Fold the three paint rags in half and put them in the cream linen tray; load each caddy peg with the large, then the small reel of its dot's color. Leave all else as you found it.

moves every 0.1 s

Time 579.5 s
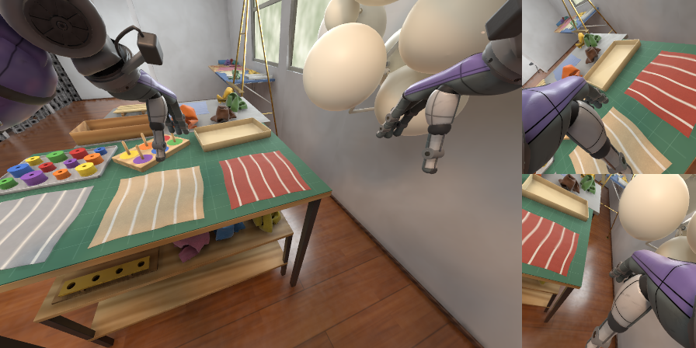C537 R559540315500600500500500600096t515488623i521606624m504606625r487607622e615529254 L452546332500600500500500400096t515512623i521394624m504394625r487393622e393530272 E500537

hold
E510503
E535509
E568518
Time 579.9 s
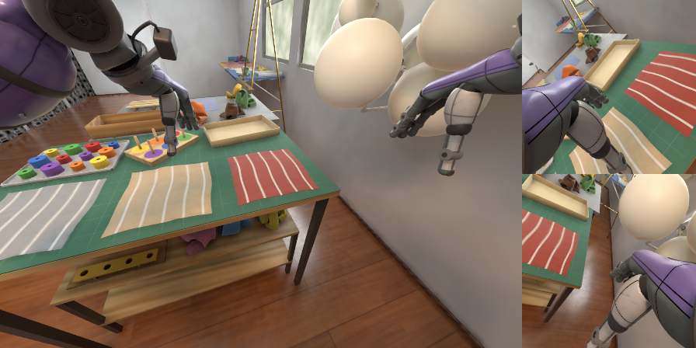C538 R566540310500600500508500600096t515488623i521606624m504606625r487607622e616528245 L461545335500600500492500400096t515512623i521394624m504394625r487393622e397529281 E505538

E599526
E617531
E619532
E603528
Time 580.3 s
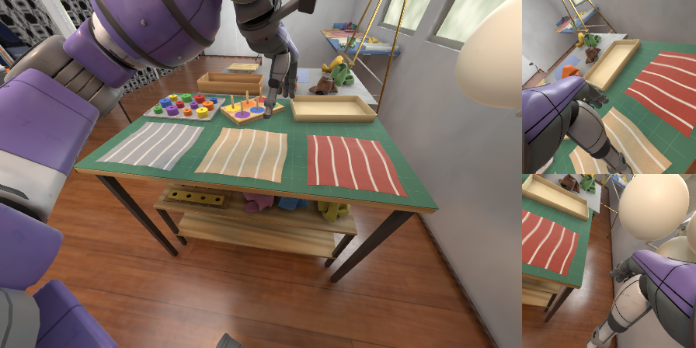C546 R597537269500600500554500584096t515488623i521606624m504606625r487607622e611525188 L515542341500600500446500416096t515512623i521394624m504394625r487393622e434526322 E532546

E572519
hold
hold
hold
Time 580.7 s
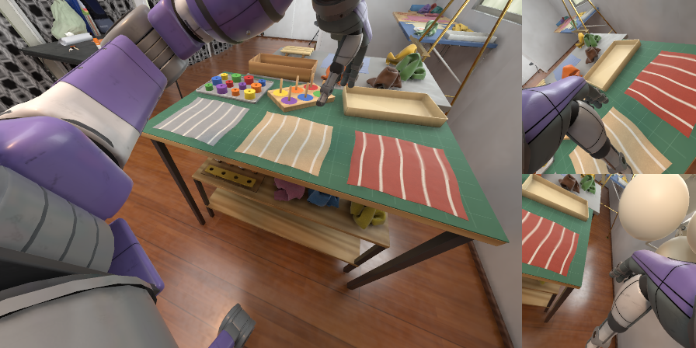C549 R603536250500600500568500573096t515488623i521606624m504606625r487607622e602524168 L536541336500600500432500427096t515512623i521394624m504394625r487393622e452525333 E543549

hold
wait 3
E490498
E465491
E432482
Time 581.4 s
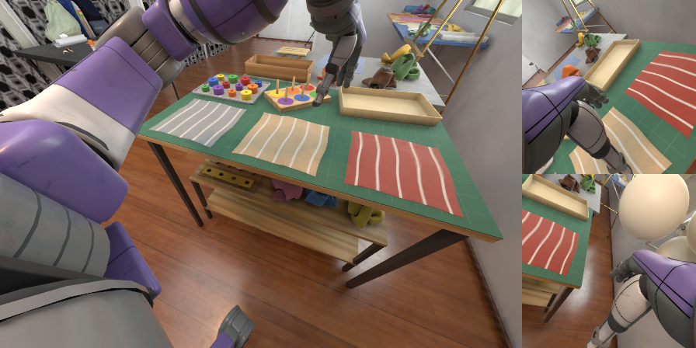C548 R602536252500600500567500574096t515488623i521606624m504606625r487607622e603524170 L534541337500600500433500426096t515512623i521394624m504394625r487393622e450525332 E542548

E401474
E383469
E381468
E398472
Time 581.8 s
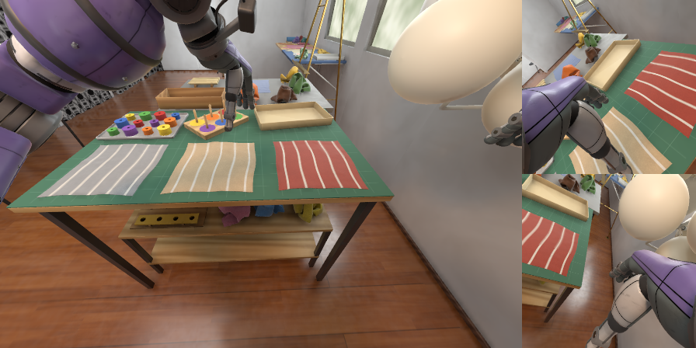C541 R579539297500600500525500597096t515488623i521606624m504606625r487607622e618527225 L479544340500600500475500403096t515512623i521394624m504394625r487393622e407528297 E514541

E430481
hold
hold
hold
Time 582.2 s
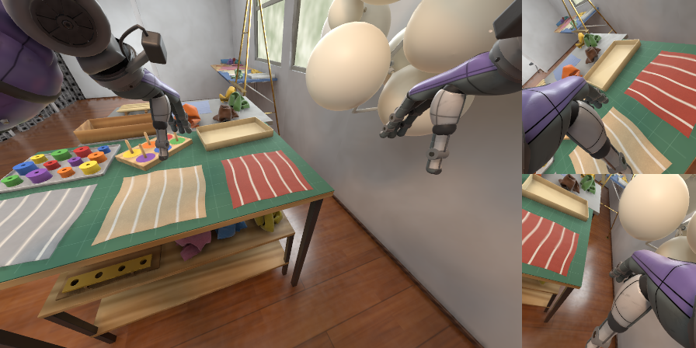C537 R560540314500600500501500600096t515488623i521606624m504606625r487607622e615529253 L453546332500600500499500400096t515512623i521394624m504394625r487393622e393530273 E500537

hold
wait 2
R500500501 Lm500501500r500501500
R497502504500499500500t500506501i500494501m500494500r500494500 L502501501t500494501i500506501m500506500r500506500
R493504509500498501500t500511501i500489501m500488500r500488500 L504503502t500489501i500511501m500512500r500512500
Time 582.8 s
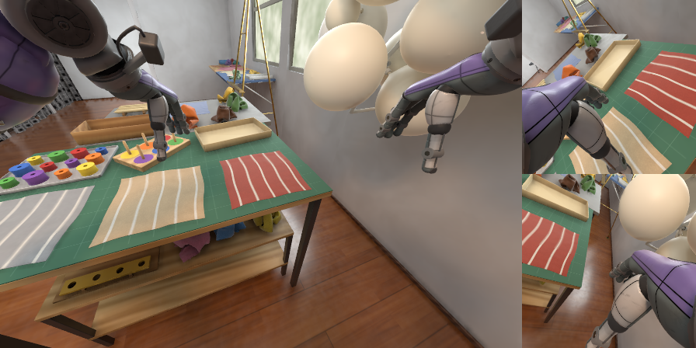C537 R559541316500600500500500600096t515489623i521604625m504605625r487605622e614529254 L453546332500600500500500400096t515511623i521396625m504396625r488395622e393530273 E500537

R490507515500497501500t500511501i500488501m500488500r500488500 L507505503t500488501i500512501m500512500r500512500
R487509520500496501500t500512500i500488500m500488500r500488500 L509507504t500487500i500512500m500512500r500512500
R484511525500495501500t500512500i500489500m500488500r500488500 L511509505t500488500i500511500m500512500r500512500
R482513528500494502500t500512500i500489500m500488500r500488500 L512510506t500488500i500511500m500512500r500512500
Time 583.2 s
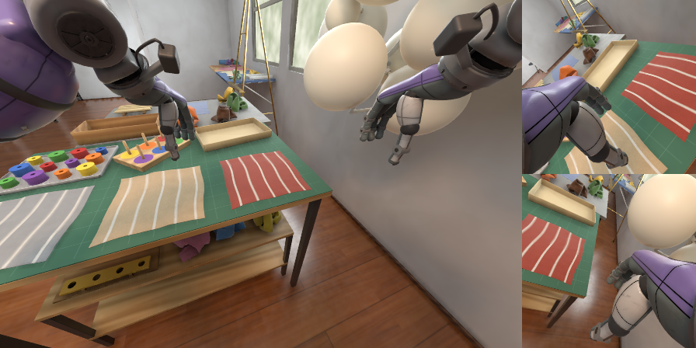C537 R553544324498600499494500600068t515505624i521588626m504589625r488589622e611530261 L456549334500600500500500400068t515494624i521412626m504412625r488411622e396531275 E500537

R481515528500494502500t500512500i500490500m500489500r500489500 L513511507t500494500i500506500r500507500
R482516528500495501500t500509500i500496500m500498500r500495500 L512512508t500490500i500504500m500502500r500505500
R482515527501495501500t500499500m500499500 L512513508t499500500m500502500r500502500
R482516527501495502500t500501500i500498500m500497500r500498500 L512514508t500497500i500504500m500504500r500504500
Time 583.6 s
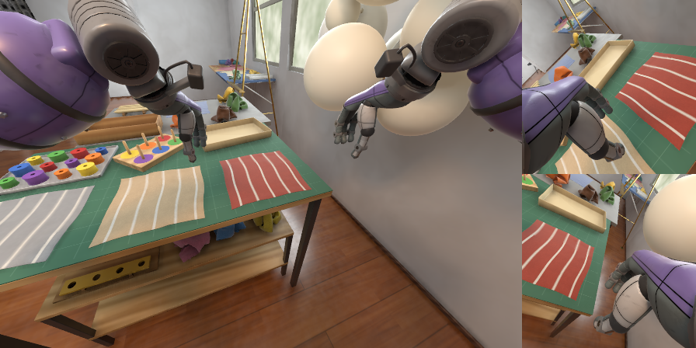C537 R545551336496600499485501599050t515516624i521580626m504581625r488579622e604533269 L462554337500600500500500400051t515485624i521419626m504419625r488420622e400533279 E500537

R483517527500495502500t501510499i500492499m500495499 L512514508t501492499i500506499m500504499
R483517527500495501500t500501500i500498500m500498500 L511514509t502477496i500513498m500507499r500502500
R483518527501495501500t500506499i500496499m500497499 L512515509t500499500i500501500m500501500
R484518526501496501500t499496500i500503500m500500501 L511515509t499507501i500497501
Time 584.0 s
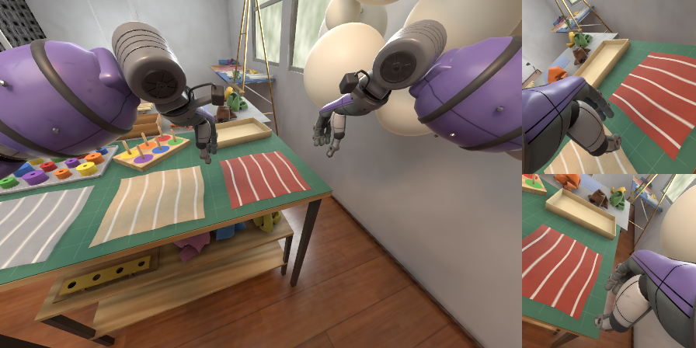C537 R538559348494600498478500597042t515519624i521575625m504577625r488578622e597537277 L467560341500600500500500400030t516471623i521429624m504425625r488422622e404536282 E500537

R484518527500496501500i500502500 L511516510
R484518526500496501500 L510517511500498499500
R485520526500497501500 L509518513500495499500e511505507
R485522526501497501500 L509518517501492498500e512505507
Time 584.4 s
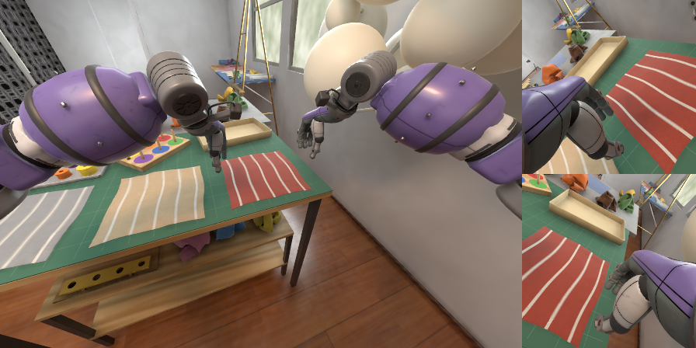C537 R531567360493600497472501596045t515517624i521577625m504577626r488578622e588540284 L472568346501600499503499400045t515483624i521423626m504423625r488422622e408539285 E500537

R486521525501497501500 L507519520502488497500
R486521524501497501500 L506521520501486496500
R487521522 L504519520501486496500
R489518519500498500500 L503517518501487497500
